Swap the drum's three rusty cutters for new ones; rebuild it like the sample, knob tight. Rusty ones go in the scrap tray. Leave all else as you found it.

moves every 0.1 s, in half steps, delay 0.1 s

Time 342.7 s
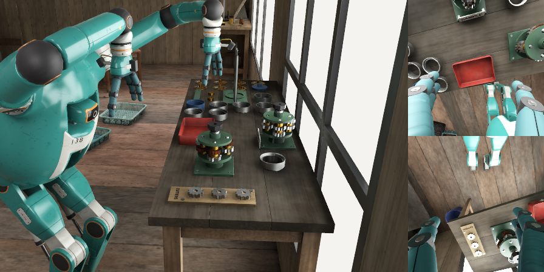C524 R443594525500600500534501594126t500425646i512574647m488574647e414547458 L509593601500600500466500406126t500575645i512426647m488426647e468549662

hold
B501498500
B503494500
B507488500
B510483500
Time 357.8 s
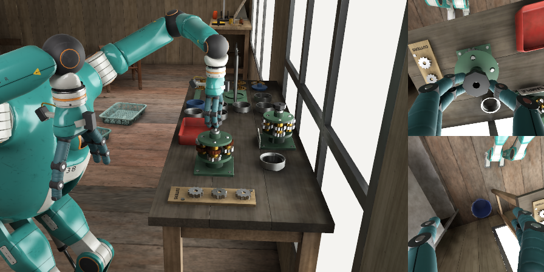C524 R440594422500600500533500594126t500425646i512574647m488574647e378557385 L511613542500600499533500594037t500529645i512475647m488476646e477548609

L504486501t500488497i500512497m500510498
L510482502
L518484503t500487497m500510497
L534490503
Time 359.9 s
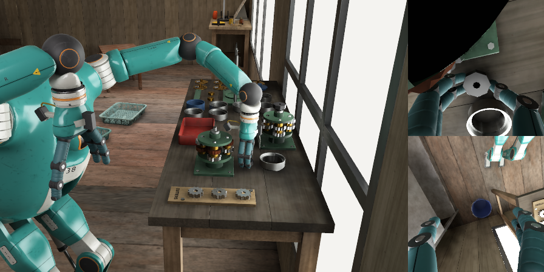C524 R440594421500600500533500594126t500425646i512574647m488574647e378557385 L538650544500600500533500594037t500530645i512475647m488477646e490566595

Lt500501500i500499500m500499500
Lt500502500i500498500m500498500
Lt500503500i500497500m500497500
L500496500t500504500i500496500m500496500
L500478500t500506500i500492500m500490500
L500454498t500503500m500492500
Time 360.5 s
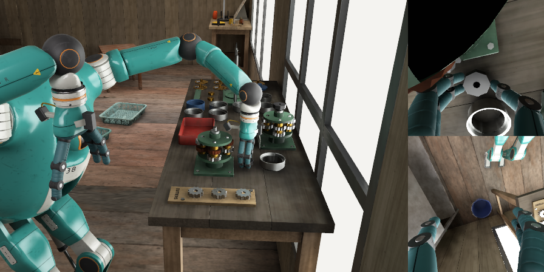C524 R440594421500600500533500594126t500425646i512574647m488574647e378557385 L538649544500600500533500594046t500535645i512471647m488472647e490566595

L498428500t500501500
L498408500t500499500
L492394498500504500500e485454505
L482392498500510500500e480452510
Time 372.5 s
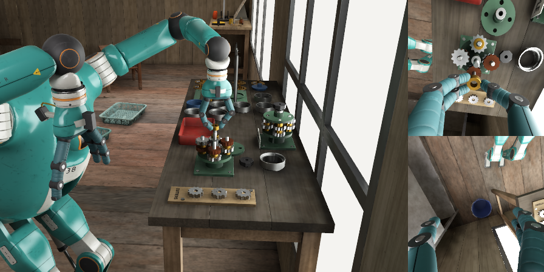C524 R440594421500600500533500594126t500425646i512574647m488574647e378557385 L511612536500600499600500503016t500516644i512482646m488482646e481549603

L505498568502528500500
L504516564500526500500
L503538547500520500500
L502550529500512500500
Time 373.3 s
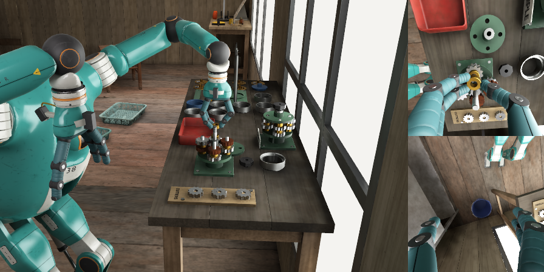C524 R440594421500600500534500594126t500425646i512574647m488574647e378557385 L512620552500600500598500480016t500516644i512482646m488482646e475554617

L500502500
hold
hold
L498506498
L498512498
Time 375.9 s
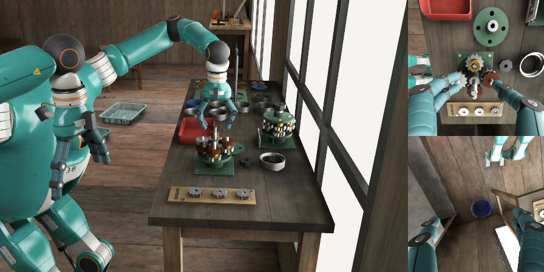C524 R440594422500600500533500594126t500425646i512574647m488574647e378557385 L512618544500600500600500492058t500538645i512463646m488463646e479552611

L497528451500480500500
L499548475498488500500
L499562494
L498554500
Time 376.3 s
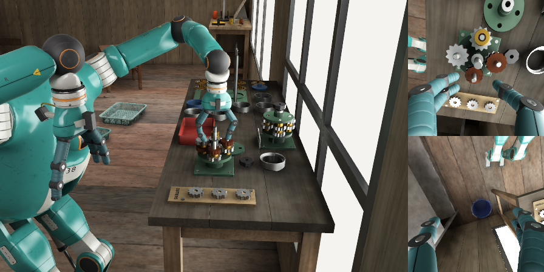C524 R440594421500600500533500594126t500425646i512574647m488574647e378557385 L511624532500600500600500508059t500539646i512462647m488462646e484553601

L500534500
L500516500
hold
hold
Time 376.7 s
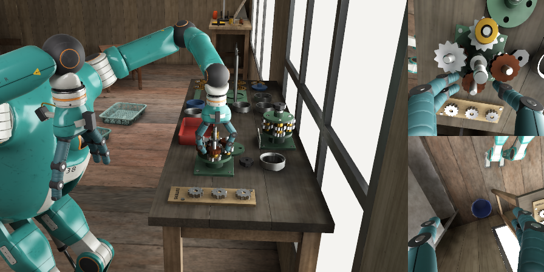C524 R440594421500600500533500594126t500425646i512574647m488574647e378557385 L511632532500600500600500508059t500539646i512462647m488462646e485556600

hold
hold
L500500502502500500500t500496500i500504500m500504500
Lt500488500i500512500m500512500
Lt500488500i500512500m500512500
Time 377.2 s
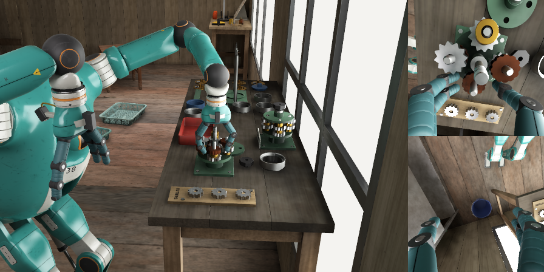C524 R440594422500600500534500594126t500425646i512574647m488574647e378557385 L511632532500600500600500508056t500537646i512464647m488464646e485556600

Lt500488500i500512500m500512500
Lt500498499i500501499m500501500
Lt500494497i500505498m500504498
Lt500487495i500511497m500510497
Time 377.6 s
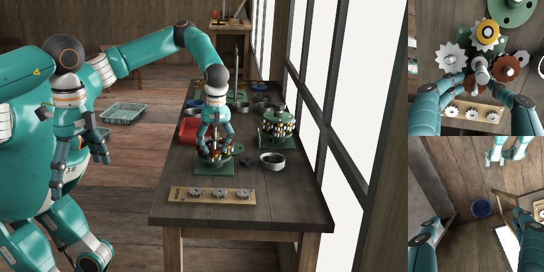C524 R440594422500600500533500594126t500425646i512574647m488574647e378557385 L511632532500600500600500508038t500527646i512472647m488472647e485556600

L502488500t500483494i500514496m500513496
L502472500t500485495i500514496
L502450500t500483494i500517495m500516496
L502434500e487470502
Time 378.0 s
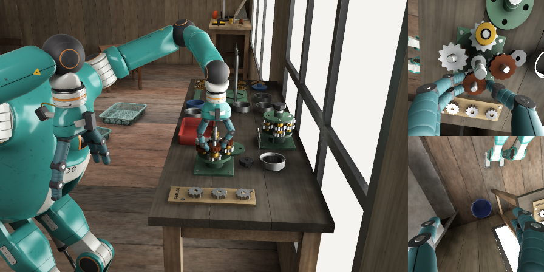C524 R440594421500600500533500594126t500425646i512574647m488574647e378557385 L511628533500600500600500508035t500525644i512473646m488473646e485555601

L502426498
L500426502i500516496m500515496
L495442524
L490458549500502500500
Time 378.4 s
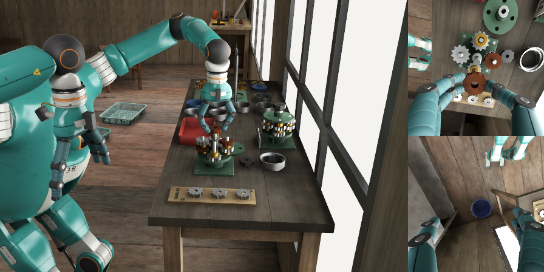C524 R440594421500600500533500594126t500425646i512574647m488574647e378557385 L511613533500600500600500508034t500525645i512473646m488474646e482549601

L485478577500506500500
L483492599500506500500
L480506610500506500500
L480518610502506502500
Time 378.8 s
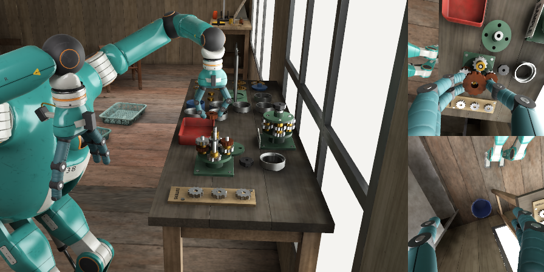C524 R440594422500600500533500594126t500425646i512574647m488574647e378557385 L508609551501600500600499505034t500525645i512473646m488474646e474550615

L480528610502506502500
L481536608500506500500
L478544610500506500500
L478548610502506500500
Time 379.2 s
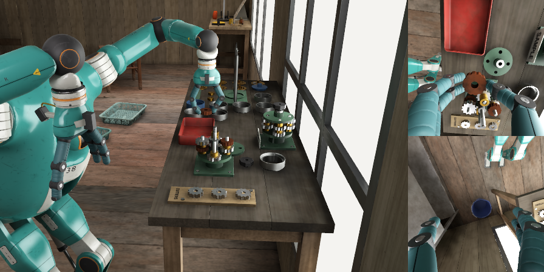C524 R440594421500600500533500594126t500425646i512574647m488574647e378557385 L504616576500600499600500500034t500525645i512473646m488474646e460557634

L480550610502506500500
L480550610502508500500e422532544
L480550610502508500500e423534538
L482548604500506500500
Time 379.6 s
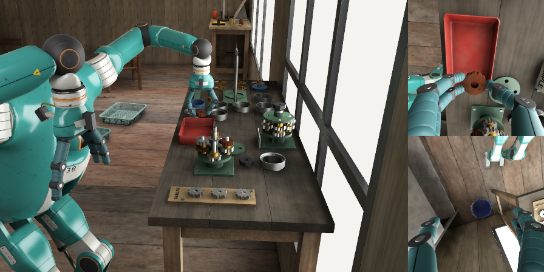C524 R440594421500600500533500594126t500425646i512574647m488574647e378557385 L499627600500600500600500494034t500525645i512473646m488474646e443564645

L483542584500504500500
L488538561
L496528532502502500500
L498520510
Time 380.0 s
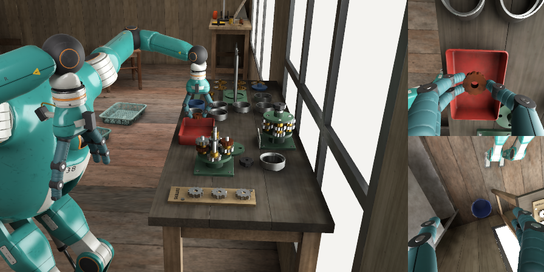C524 R440594422500600500534500594126t500425646i512574647m488574647e378557385 L496637617500600500600500492034t500525645i512473646m488474646e430568650

L500512500
hold
hold
hold
L500514502
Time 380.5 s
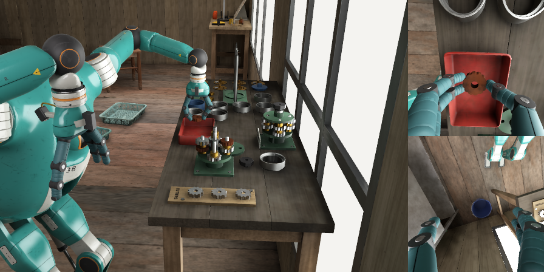C524 R440594422500600500533500594126t500425646i512574647m488574647e378557385 L496639617500600500600500491034t500525645i512473646m488474646e430568650

L497532504
L497540504e502506500
L500540502498500498500
L502530500
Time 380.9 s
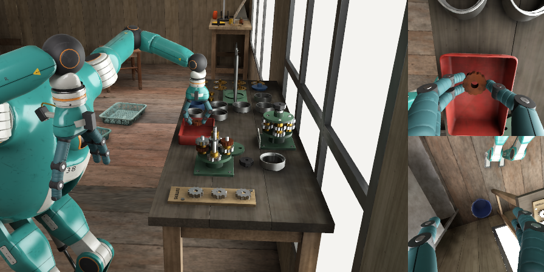C524 R440594422500600500533500594126t500425646i512574647m488574647e378557385 L496645618499600500600501491034t500525645i512473646m488474646e431568650

L498520500500500500500
hold
L500502500
hold
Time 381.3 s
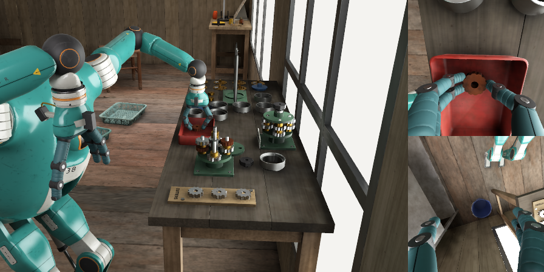C524 R440594422500600500533500594126t500425646i512574647m488574647e378557385 L496650618500600500600500491034t500525645i512473646m488474646e432568650

hold
Lt500487497i500512497m500511497
Lt500496499i500504499m500504499
L500498500500498500500t500501500i500499500m500499500
Lt500501499i500498500m500498500
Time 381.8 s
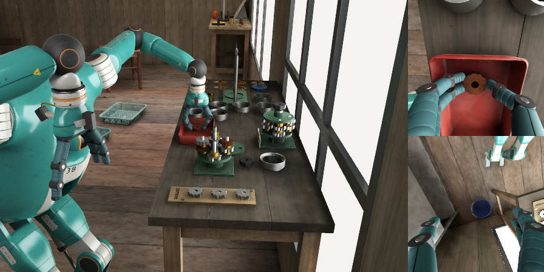C524 R440594422500600500533500594126t500425646i512574647m488574647e378557385 L496650618500600500600500491036t500526645i512473646m488473646e432568650

Lt500502499i500497500m500496500
L500496500t500503500i500496500m500496500
L500482500t500512501i500489500m500490500
L500468500i500491500
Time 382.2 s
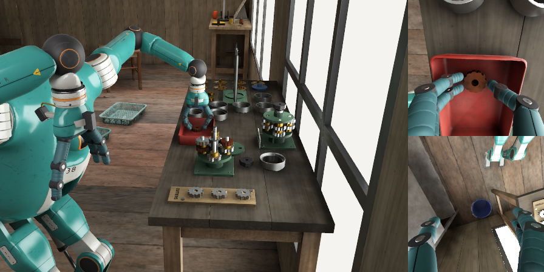C524 R440594422500600500533500594126t500425646i512574647m488574647e378557385 L496649618500600500600500492043t500529645i512469647m488469646e432568650

L500454500
L499446496500502500500
L501444476500510500500
L501446451500518500500t500501500e517502497
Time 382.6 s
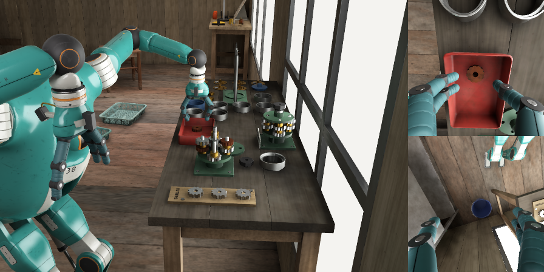C524 R440594422500600500533500594126t500425646i512574647m488574647e378557385 L496638617500600500600500491060t500539646i512461647m488462646e429568650

L501446421500528500500e536496491
L502446396500536502500e559482481
L502452388500540502500e571476473
L502454386500540500500
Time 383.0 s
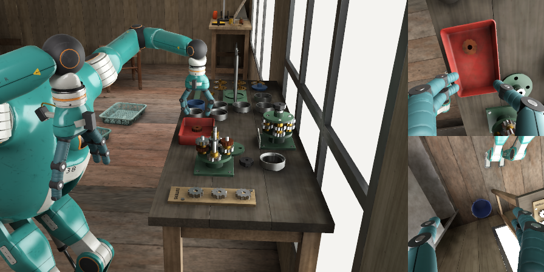C524 R440594422500600500533500594126t500425646i512574647m488574647e378557385 L496626598500600500595500468061t500540646i512461646m488462646e437567648

L502458388500540500500
L500462388500540502500
L502468388498540502500
L502474388498540500500
